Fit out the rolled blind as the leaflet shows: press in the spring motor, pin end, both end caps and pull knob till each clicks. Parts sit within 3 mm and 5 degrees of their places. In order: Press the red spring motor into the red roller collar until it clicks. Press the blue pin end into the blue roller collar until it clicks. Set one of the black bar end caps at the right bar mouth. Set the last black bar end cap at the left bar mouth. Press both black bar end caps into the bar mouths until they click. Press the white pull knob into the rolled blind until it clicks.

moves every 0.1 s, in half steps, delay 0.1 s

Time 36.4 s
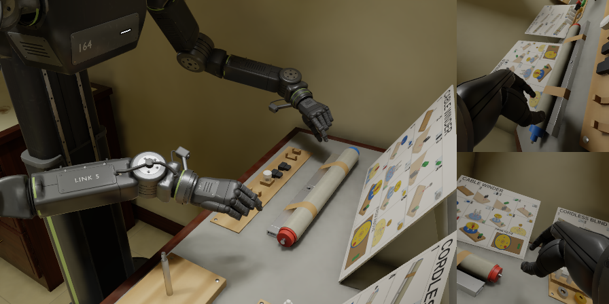C531 R504625409565575516571449451015t512520604i513559605m505537563r492534556l482533551e390595388 L558640501541582460488548587018t512482604i513439605m505464562r492466555l482467549e472595559

R431478481485504490500 L443502482522536476500
R431480481486504489500 L441502484524536476500
R431480481486504489500 L441502484526538477500
R431482481486506492500 L441502484526538480500
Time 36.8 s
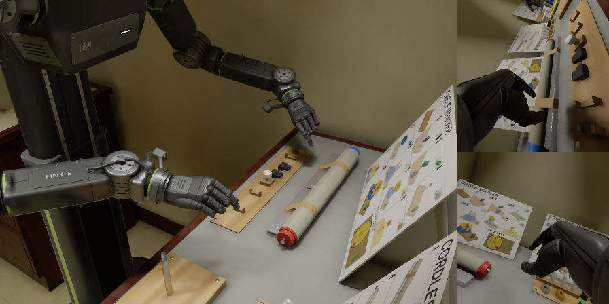C531 R494621405568572508567442454015t512520604i513559605m505537563r492534556l482533551e379592388 L549641499544581462512536592018t512482604i513439605m505464563r492466555l482467549e469593562

R431482481486506492500e435474502 L443502482526538480500
R434484480486506492500 L444502483528536481500
R440484482486504492500 L444502483528536481500
R447486486489502491500 L444504483528536481500
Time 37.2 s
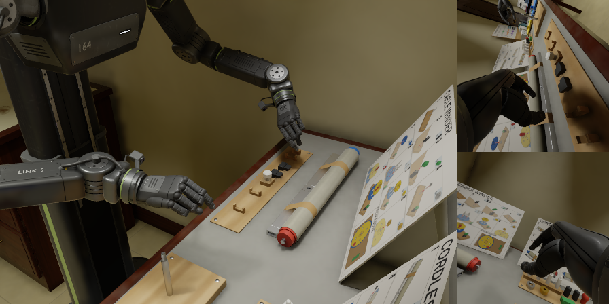C531 R483618402572570501563435457015t512520604i513559605m505537563r492534556l482533551e368588388 L540641496546582465535519592018t512482604i513439605m505464563r492466555l482467549e468591567

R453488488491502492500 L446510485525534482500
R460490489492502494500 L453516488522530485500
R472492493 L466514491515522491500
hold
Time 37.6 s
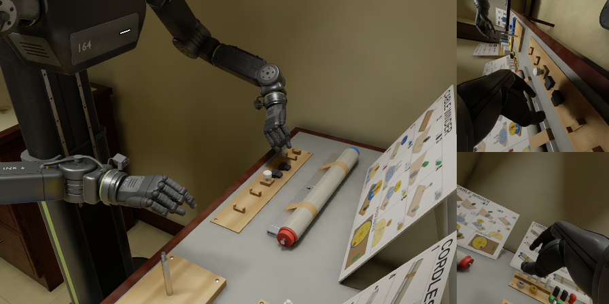C531 R476616400574567496560431460015t512520604i513559605m505537563r492534556l482533551e361584388 L532643494548582469552502585018t512482604i513439605m505464563r492466555l482467549e469588570

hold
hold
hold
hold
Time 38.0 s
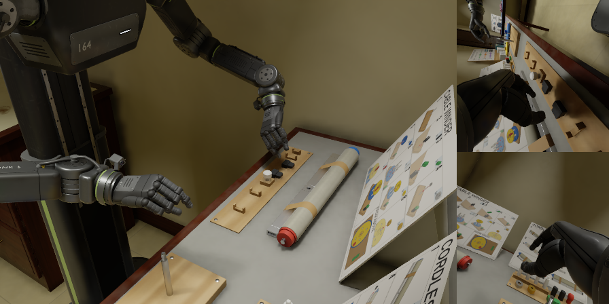C531 R475616399575566496560430460015t512520604i513559605m505537563r492534556l482533551e359583388 L531644493547582469555500583018t512482604i513439605m505464563r492466555l482467549e470587570

hold
Rt500505500i500495500 L501510506507502511500
L504522511515504522500
Rt500505500i500495500 L508534512523506532500
Rt500505500i500495500 L510540510525508536500
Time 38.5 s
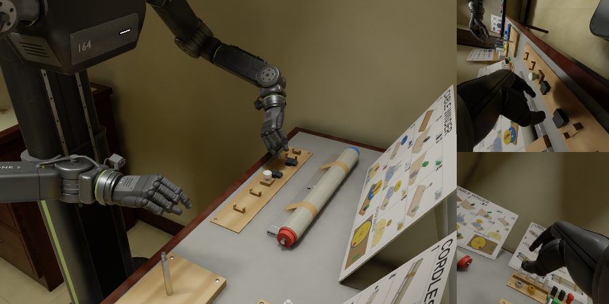C531 R474616399575566495559430460010t512524605i513555605m505537563r492534556l482533551e359583389 L531645494543585470556500583018t512482604i513439605m505464563r492466555l482467549e472587569

Rt500504500i501495500 L509540505525508533500
Rt500504500i501495500 L507538501520506529500
Rt501505498i501494498m500500499r500500499l501500499 L503526500515504520500
Rt502517494i503483493m500500498r500500498l501500498
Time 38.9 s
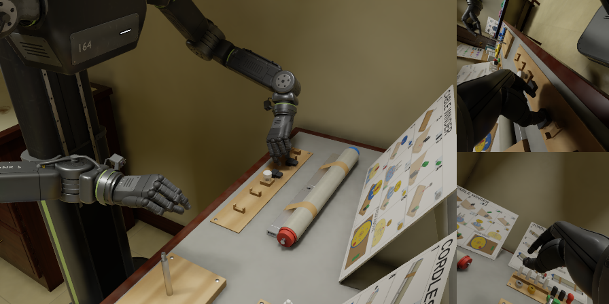C531 R475616399575566495560430460002t513529605i513549606m505537563r492534556l482533551e359583389 L532652496526595481559500581018t512482604i513439605m505464563r492466555l482467549e481588563

Rt500502499i500498499m499500500r500500499l500500499
Rt501509497i501491497m500500499r500500499l500500499
Rt500502499i499498499m500500497r500500498l500500498
Rt500499500i500501500 L498498499
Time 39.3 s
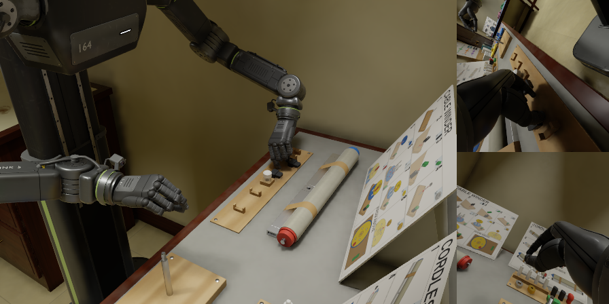C531 R475616399575566495559430460000t513534603i514543604m505537562r492534554l482533549e359583389 L532654496521597484560500580018t512482604i513439605m505464563r492466555l482467549e483589561

Ri500501500m500500497r500500498l500500498 L501486498
Rm500500498r500501498l500501498 L503462500500502500500
Rt501510497i501491497 L519448502500508500500
Rt502520492i503481491m500500498 L539450503500516500500e548470498
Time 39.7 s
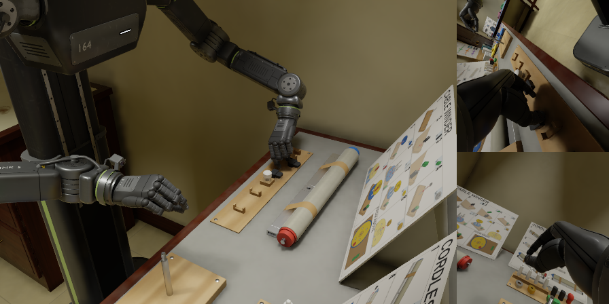C531 R475616399575566495560430460000t513533603i514544604m505537558r492534552l482534547e359583389 L532653495521597484560500580018t512482604i513439605m505464563r492466555l482467549e483588561

Rt503524488i505478487m500500498r500501498l500500498 L547464502500518500500e556470488
Rt500495502i499506502m500500502r500500502l500499502 L534478502500514500500
Rt501494502m500500503 L517490501
Ri499506502m500500503
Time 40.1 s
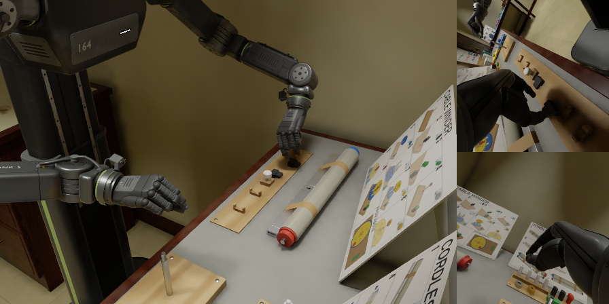C531 R475616399575566495559430460000t511536603i514543604m505537557r492535550l482534545e359583389 L538646495520597483567500575018t512482604i513439605m505464563r492466555l482467549e490584560

Rm500500502r500500502l500500501
Rm500500502l500500501
Rm500500502r500500502l500500501
Rm500500502l501500501
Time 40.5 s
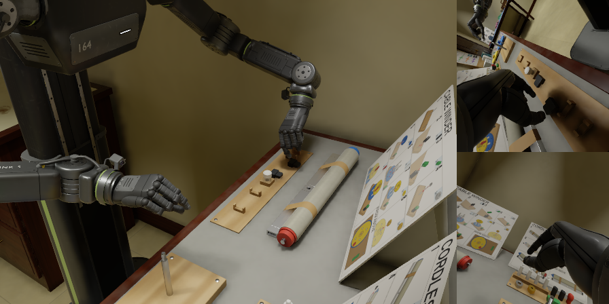C531 R475616400575566495559430460000t513530604i513549606m505537560r492534554l482533548e359583389 L539646496519597483567500574018t512482604i513439605m505464563r492466555l482467549e491583560

Rl501500501 L499500502
L499500502
Rl500500501
Rt500501500i500499500
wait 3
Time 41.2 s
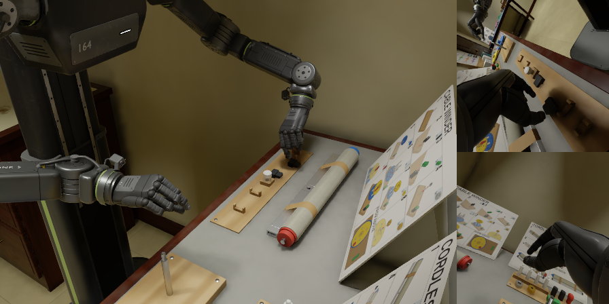C531 R475616399575566495559430460000t513531604i513548606m505537562r492534555l482533550e359583389 L539646496519597483567500574018t512482604i513439605m505464563r492466555l482467549e491583560

L499514502500496500500
L500530500500494500500
L500540500500494500500
L500538497500496500500
L497528495
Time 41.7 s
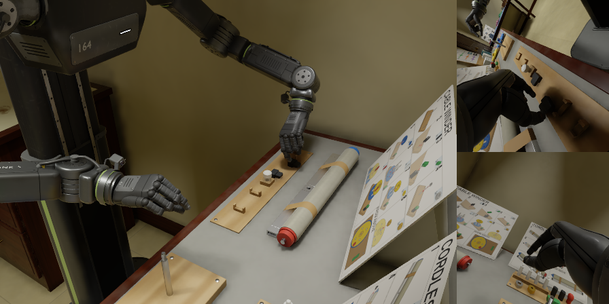C531 R475616399575566495559430460000t513531604i513548606m505537562r492534555l482533550e359583389 L539650496520597483566500575018t512482604i513439605m505464563r492466555l482467549e491585559

L492516491500498500500
L490508490
L488506490
L486506499
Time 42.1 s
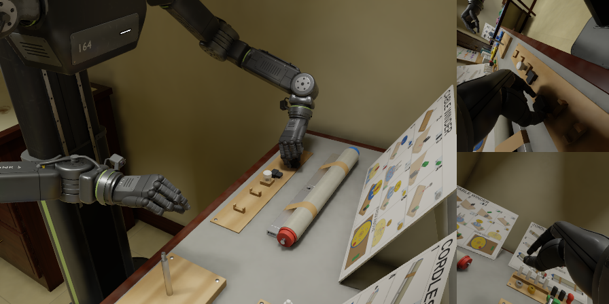C531 R475616399575566495559430460000t513531604i513548606m505537562r492534555l482533550e359583389 L539653494519597483565500576018t512482604i513439605m505464563r492466555l482467549e490586557

L483504509
L486502512
hold
hold
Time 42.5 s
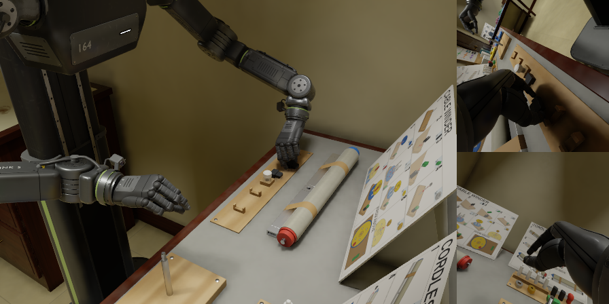C531 R475616399575566495559430460000t513531604i513548606m505537562r492534555l482533550e359583389 L536654495520597483565500576018t512482604i513439605m505464563r492466555l482467549e489587558

hold
hold
Lt500496500i500505500
hold
Lt500496500i500505500
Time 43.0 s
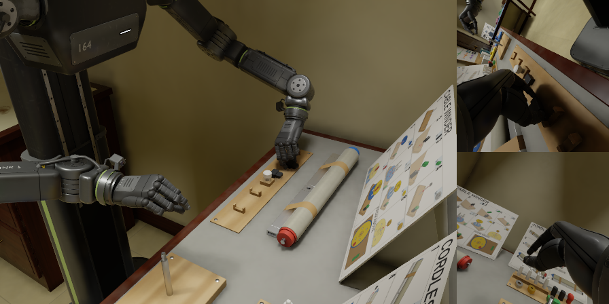C531 R475616399575566495559430460000t513531604i513548606m505537562r492534555l482533550e359583389 L536654495520597483565500576015t512480604i513441605m506464563r492466555l482467549e488587558

Lt500496500i500506500
Lt501495499i501507498m500500499
Lt501488497i502513496m500500498r500500498l501500498
Lt502482495i503517494m500500497
Lm500500497r500500497
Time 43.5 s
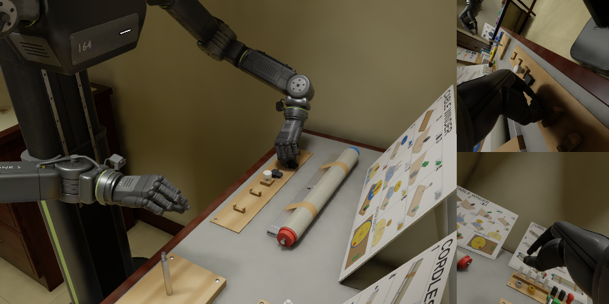C531 R475616399575566495559430460000t513531604i513548606m505537562r492534555l482533550e359583389 L536654495520597483565500576012t513479604i513445605m506464561r492466554l482467548e488587558

Lt501481494i502517494m500500497l500500498e511488506
Lm500500497r500500498e527468517
Lr500500498l500500498e544450522
Lt502483495m500500497r500500498l501499498e552440521
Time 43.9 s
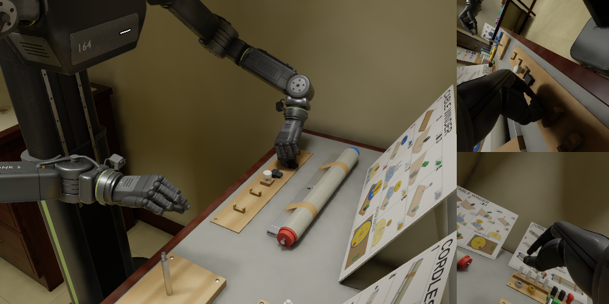C531 R475616399575566495559430460000t513531604i513548606m505537562r492534555l482533550e359583389 L536654495520597483565500576011t512478604i512445605m506464557r492467551l482467546e492583560

L499498502e552438516
Lt502482495m500500497r500500498l500499498e551440510
Le549442503
Le545446498
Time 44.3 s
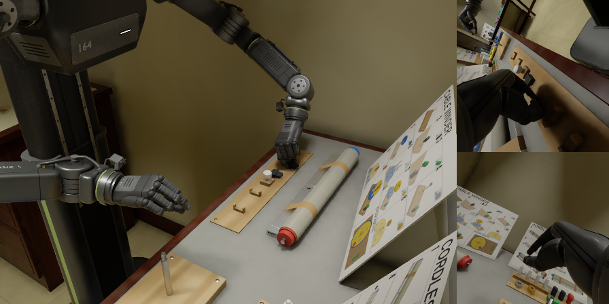C531 R475616399575566495559430460000t513531604i513548606m505537562r492534555l482533550e359583389 L536654495520597483565500576011t513478604i512445605m506464554r492467549l482466544e498576562

Lm500499499r500499499l500499499e543448494
Le539452490
Le538454487
Le537456483
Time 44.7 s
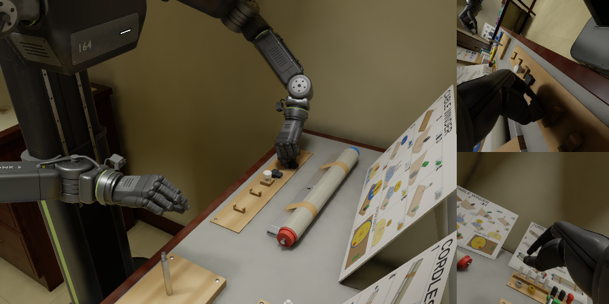C531 R475616399575566495559430460000t513531604i513548606m505537562r492534555l482533550e359583389 L536654495520597483565500576011t513478604i513445605m506463553r492466548l482465543e505567561

L497492503498500496500r499499499e529458493
L496470502491500485500e509458517
L491454492485494478500e493460538
L480452471482482478500
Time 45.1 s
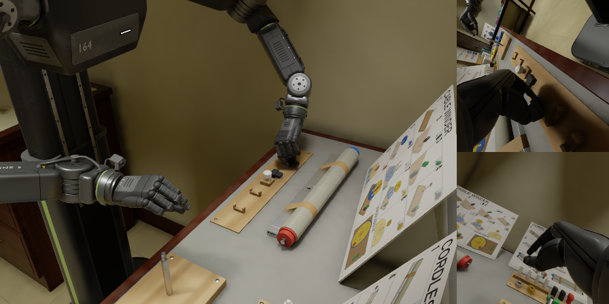C531 R475616399575566495560430460000t513531604i513548606m505537562r492534555l482533550e359583389 L536652495524595481564499576012t513478604i513445605m506463553r491465547l482465543e510560561

L472462449481468482500
L467474430482460488500
L466482421481456492500
L462484416481454495500
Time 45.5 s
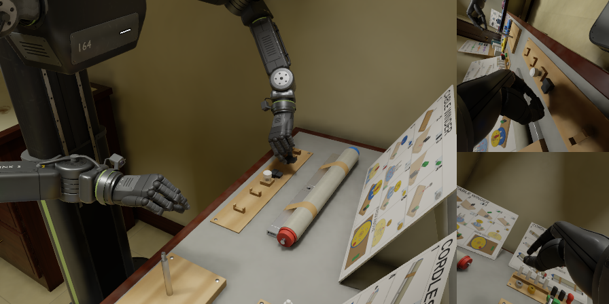C531 R475616400575566495559430460000t513531604i513548606m505537562r492534555l482533550e359583389 L533646487537590477551501586012t513478604i513445605m506463553r491465547l482465543e508556565

L462482416481454495500e546478442
L463482419482454493500
L466486424484452495500
L466490424488452496500
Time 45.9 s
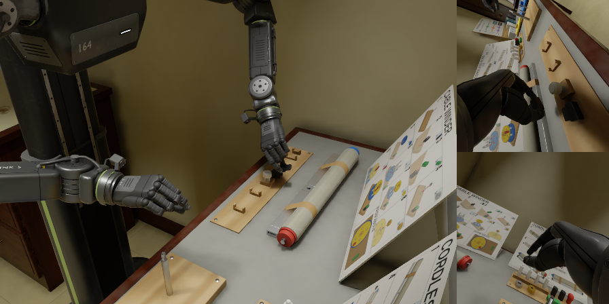C531 R475616399575566495559430460000t513531604i513548606m505537562r492534555l482533550e359583389 L527644473545587478527510596012t513478604i513445605m506463553r491465547l482465543e514554557

L467494423488450498500
L468496421490450500500
L470498419490450502500
L471500421493452505500
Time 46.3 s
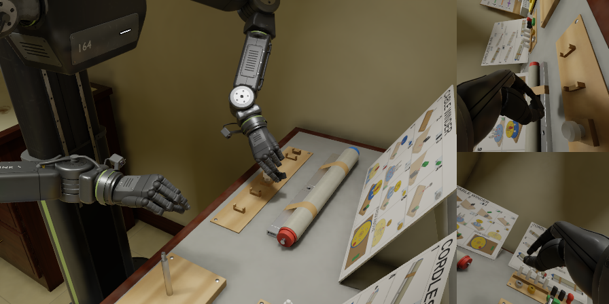C531 R475616399575566495560430460000t513531604i513548606m505537562r492534555l482533550e359583389 L523643461550585486500516599012t513478604i513445605m506463553r491465547l482465543e518558546

L473502425495454506500
L474502430497458507500e477566436
L475502432495460509500e433610477
L478504434497460510500e384652504
